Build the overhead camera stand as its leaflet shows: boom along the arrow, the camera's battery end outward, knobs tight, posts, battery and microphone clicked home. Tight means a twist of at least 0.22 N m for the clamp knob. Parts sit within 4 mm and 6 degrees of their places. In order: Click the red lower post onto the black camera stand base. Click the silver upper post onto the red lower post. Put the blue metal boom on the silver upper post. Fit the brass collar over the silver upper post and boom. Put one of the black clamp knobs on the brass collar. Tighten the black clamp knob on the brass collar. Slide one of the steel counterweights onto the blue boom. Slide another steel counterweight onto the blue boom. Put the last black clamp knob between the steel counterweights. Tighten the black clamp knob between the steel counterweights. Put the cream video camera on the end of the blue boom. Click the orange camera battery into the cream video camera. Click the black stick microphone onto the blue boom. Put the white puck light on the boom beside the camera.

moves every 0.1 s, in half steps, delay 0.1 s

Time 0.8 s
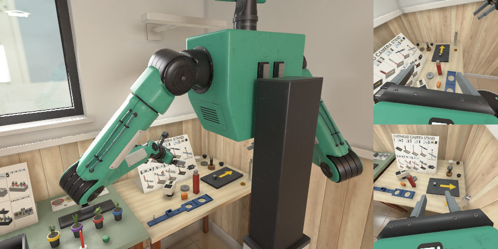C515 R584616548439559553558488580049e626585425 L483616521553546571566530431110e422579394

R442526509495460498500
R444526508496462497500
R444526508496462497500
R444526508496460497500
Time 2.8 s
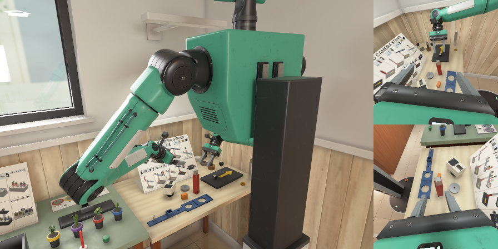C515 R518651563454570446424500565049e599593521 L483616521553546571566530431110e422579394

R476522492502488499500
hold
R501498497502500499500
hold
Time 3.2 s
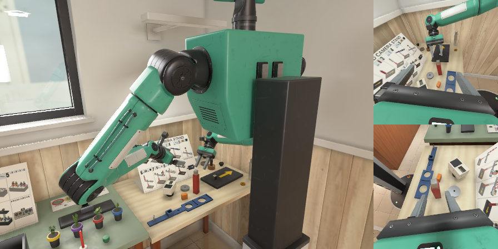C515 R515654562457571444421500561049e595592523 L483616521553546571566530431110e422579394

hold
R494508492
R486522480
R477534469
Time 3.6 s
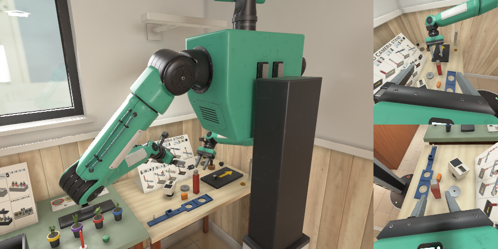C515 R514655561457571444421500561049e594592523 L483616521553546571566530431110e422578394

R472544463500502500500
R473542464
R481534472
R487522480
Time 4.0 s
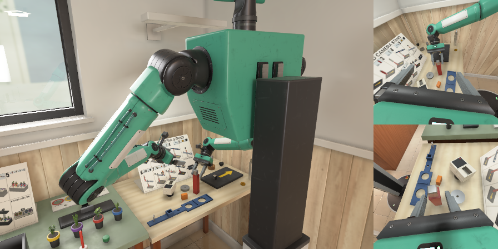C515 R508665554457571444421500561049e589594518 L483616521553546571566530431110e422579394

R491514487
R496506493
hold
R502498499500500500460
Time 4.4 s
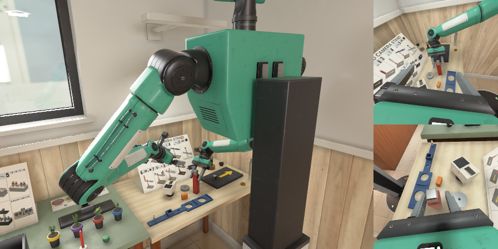C515 R506667552457571444421500562049e587594518 L483616521553546571566530431110e422579394

R502498499500500500460
R502498499500500500460
R501498497500500500472
hold
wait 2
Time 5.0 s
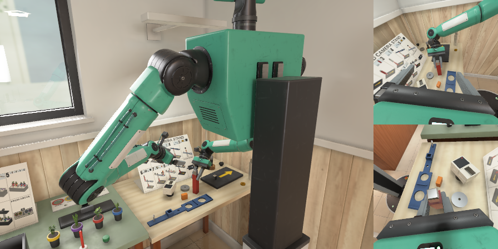C515 R506667552457571444421500562028e587594518 L483616521553546571566530431110e422579394

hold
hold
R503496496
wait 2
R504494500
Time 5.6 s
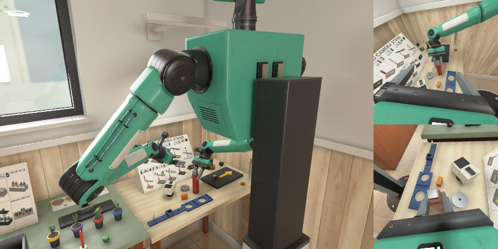C515 R506667552457571444421500562028e588594517 L483616521553546571566530431110e422579394

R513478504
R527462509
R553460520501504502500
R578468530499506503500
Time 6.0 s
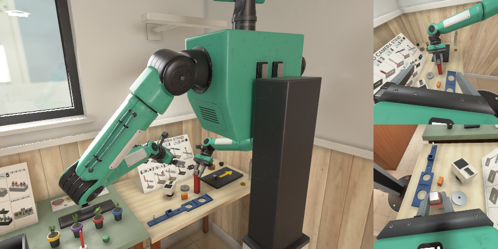C515 R512661554456571445422500562030e594595517 L482616521553546571566530431110e422578394

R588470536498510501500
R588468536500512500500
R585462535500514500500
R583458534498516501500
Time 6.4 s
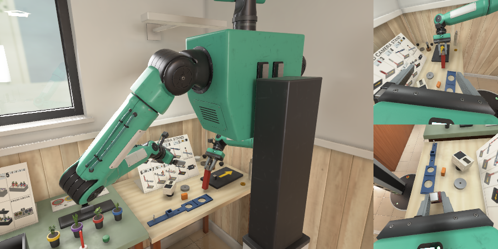C515 R531654562451571449428500569028e610594516 L483616521553546571566530431110e422578394

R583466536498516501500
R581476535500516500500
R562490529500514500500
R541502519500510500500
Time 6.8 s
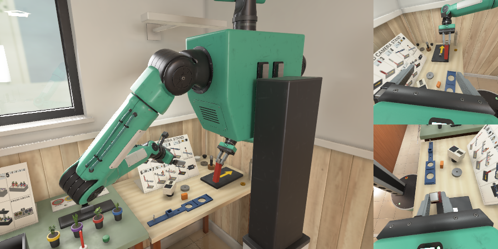C515 R546649569446571455436500576028e619592515 L483616521553546571566530431110e422578394

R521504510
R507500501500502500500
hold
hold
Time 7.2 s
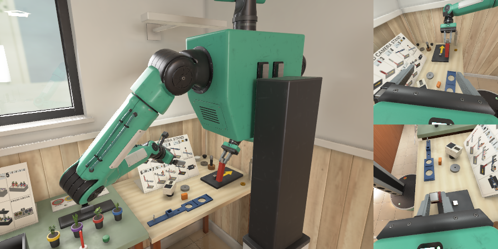C515 R550650571444571456438500579028e622592514 L483616521553546571566530431110e422579394

hold
hold
R486500516504500495500
R471502535511500490500
R457502553514500484500
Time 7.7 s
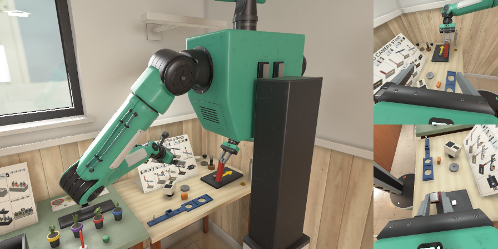C515 R547650575447574459438499579028e619591517 L483616521553546571566530431110e422579394

R453506558516500483500
R463510546511500490500
R476510528
R488508513
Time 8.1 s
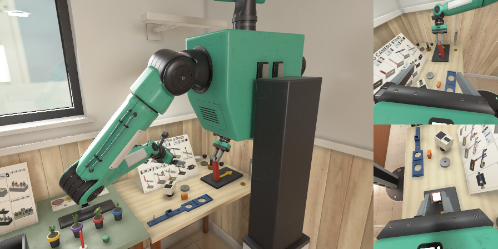C515 R540653584455581462438502578029e609589526 L483616521553546571566530431110e422579394

hold
hold
hold
R495500507
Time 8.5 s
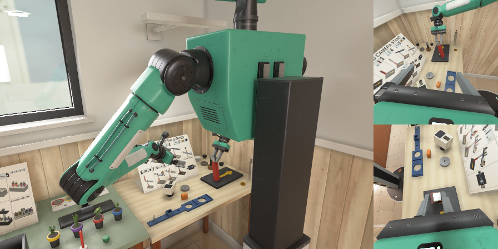C515 R539653584455581461438503578029e608588526 L483616521553546571566530431110e422578394

R492500511513502509500
R491502513517502511500
R491506513
R491510509
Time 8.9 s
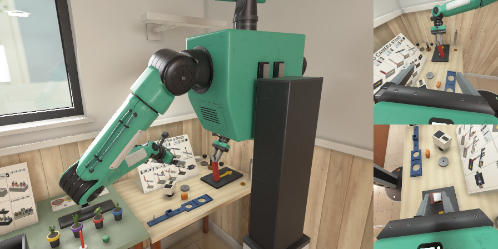C515 R539654585454581463438501579030e608589526 L483616521553546571566530431110e422579394

R491510509
R492510506
R494512505
R494516505
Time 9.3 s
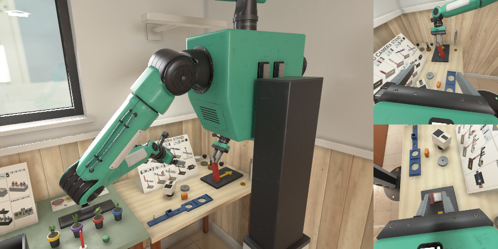C515 R539655585454581464438501579031e607588527 L483616520553546571566530431110e422578394

R494522505
R494526505
R495530503
R503500501500500500500
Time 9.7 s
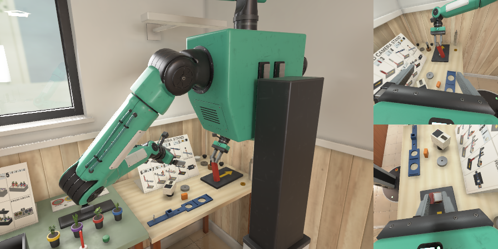C515 R538655586453581464438500579032e607588527 L483616520553546571566530431110e422578394

hold
hold
hold
hold
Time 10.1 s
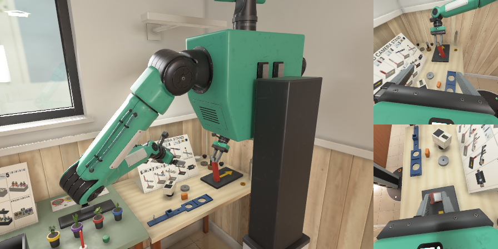C515 R539655586455580461438504579030e606588528 L483616521553546571566530431110e422579394

hold
R496502502
R496502497512498510500
R495504496517498511500
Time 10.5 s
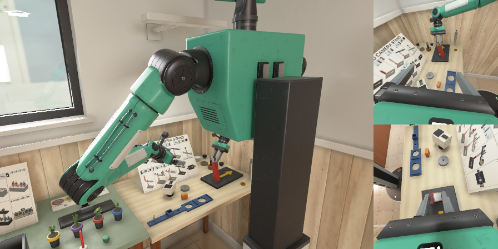C515 R539655585455581462438503578030e607588528 L483616521553546571566530431110e422579394

R495508498
R494514501
R495518503509500509500
R495522503
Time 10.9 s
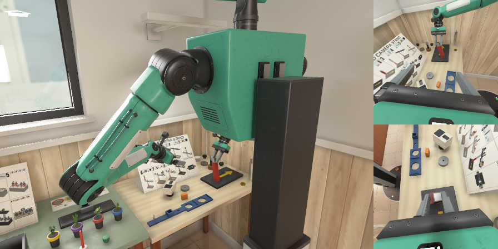C515 R539654584454581464437499578030e608589526 L483616520553546571566530431110e422578394

R495528503
R495532503
R503500501500500500500
R504498500499500498500
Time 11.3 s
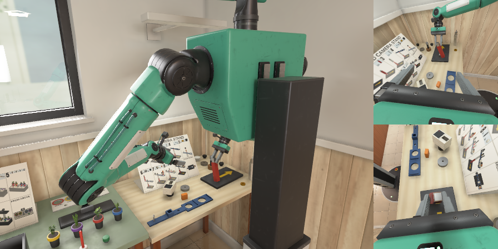C515 R539654585454580462437501578030e607588527 L483616520553546571566530431110e422579394

hold
hold
hold
hold
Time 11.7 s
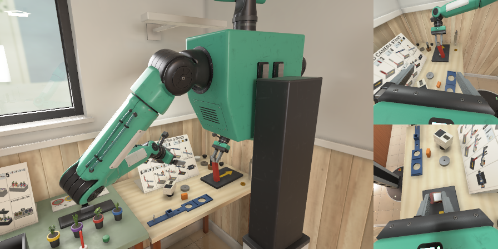C515 R540654585455580461437503578029e607588527 L483616521553546571566530431110e422579394

R496502502
hold
R498502501
R500504500
R500502500
hold
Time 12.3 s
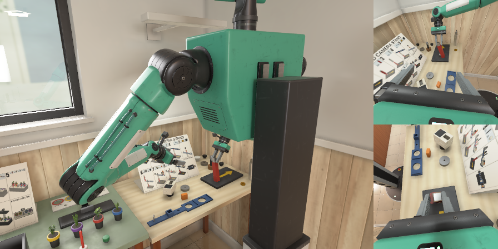C515 R540654585455580461437502578029e608588527 L483616521553546571566530431110e422578394

R499502498
hold
R496504502
R496502505
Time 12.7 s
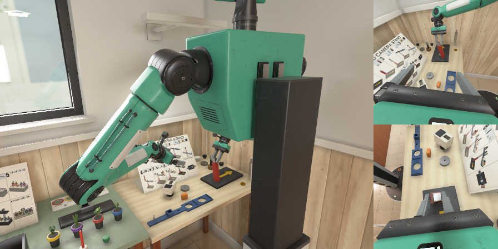C515 R540654584455581461437502578029e608588527 L483616521553546571566530431110e422578394

R494502505
R496502506
hold
R497502504
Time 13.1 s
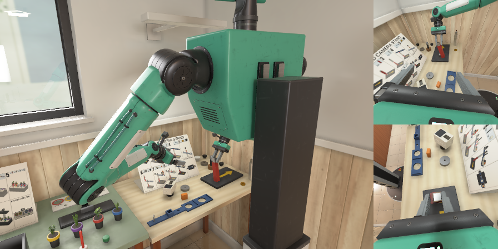C515 R540654585455580461437503578029e607588527 L483616521553546571566530431110e422579394

R496502502
hold
R494500501
R494502501
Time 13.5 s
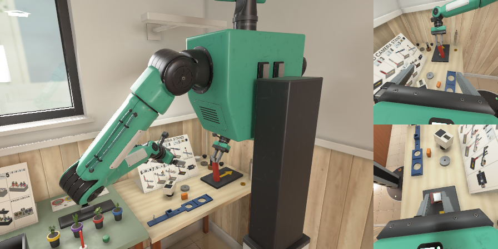C515 R540654584455580461437503578029e607588527 L483616521553546571566530431110e422579394

hold
R492502502
R491500505
hold
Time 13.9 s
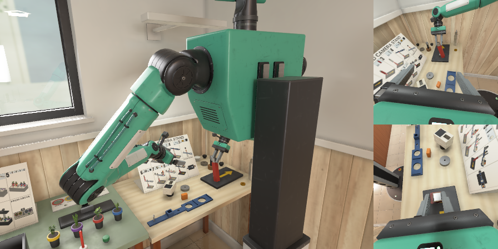C515 R539654584456581461437503578029e607588527 L483616521553546571566530431110e422579394

R492502506
R494502505
R496500502
R499502498509498509500
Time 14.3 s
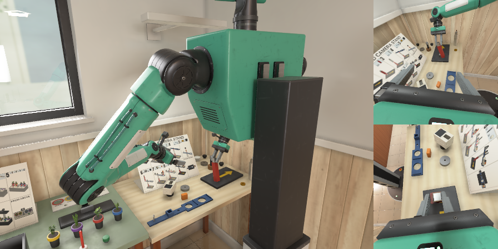C515 R539654584456581460437504578029e607588528 L483616521553546571566530431110e422579394

R501502497
R500502496
R500502496
R500502496
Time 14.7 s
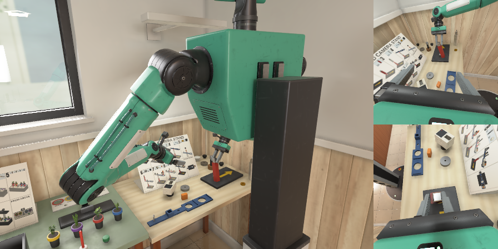C515 R540654584455581461436502577029e608589526 L483616521553546571566530431110e422579394

R503502496
hold
hold
R499504503
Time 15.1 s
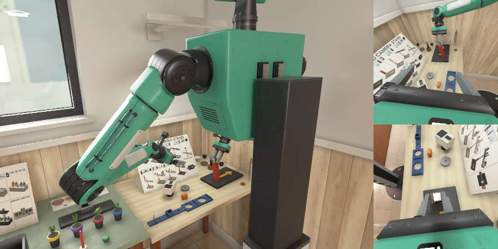C515 R540654583455580461436501577028e609589526 L483616521553546571566530431110e422579394

R500502504
hold
R501504502
R504504503
R505502502
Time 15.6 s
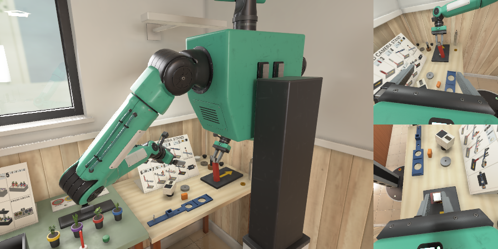C515 R540654584455580461436501577028e609589526 L483616521553546571566530431110e422579394

hold
R502504499
R503504496
hold
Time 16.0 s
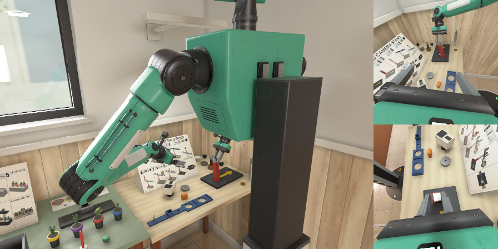C515 R541654584454580461436501577028e609589526 L483616521553546571566530431110e422579394

R503502496
R500504496
R500504496
R497502495
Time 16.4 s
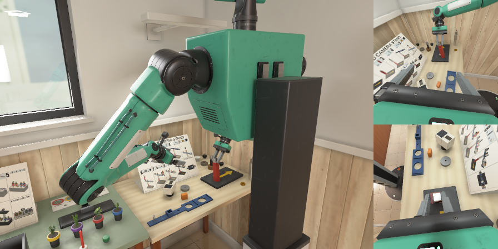C515 R541654583454580462436500577028e610589525 L483616521553546571566530431110e422579394

hold
R495504496
R495502496
R494502496
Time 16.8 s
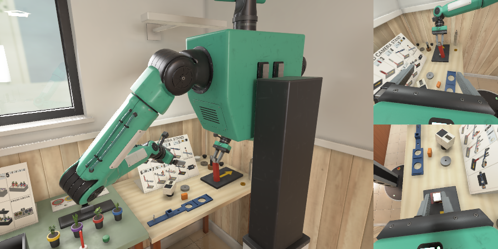C515 R540654583455581462436500577028e610589525 L483616521553546571566530431110e422579394

R495502498
R496502500
R494502501
R494502501
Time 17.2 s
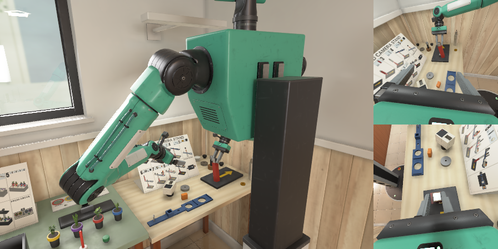C515 R540654583455581462436501577028e609589525 L483616521553546571566530431110e422579394

R495502503
R494502505
R494502505
R494502505
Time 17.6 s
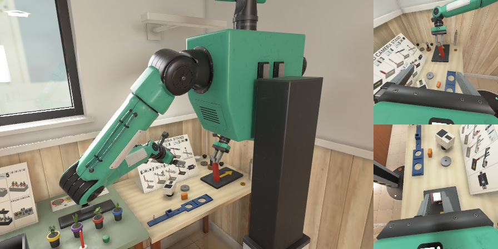C515 R540654583456581460436503577028e608588527 L483616521553546571566530431110e422579394

R495502507
R497500508
hold
R496502502
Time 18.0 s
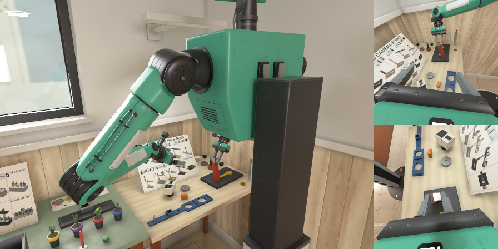C515 R540654584456580460436503577028e607588527 L483616521553546571566530431110e422579394

R497502499
R497500499
R497500499
R499502498
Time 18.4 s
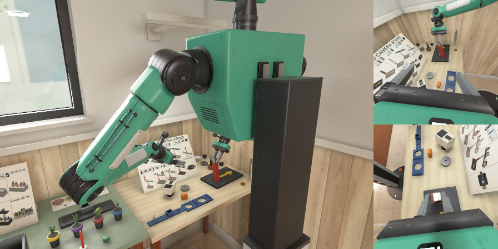C515 R540654583456581461436502577028e608589526 L483616521553546571566530431110e422579394

hold
R501502497
R503502496
R503502496
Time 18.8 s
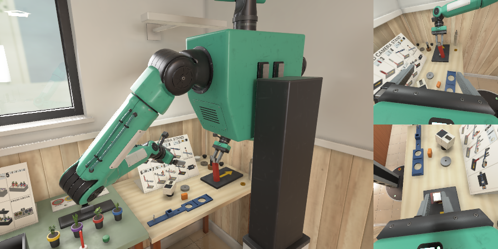C515 R540654583455581461436501577028e609589526 L483616521553546571566530431110e422579394

R503504496
R501502497
R501502502
R503502501
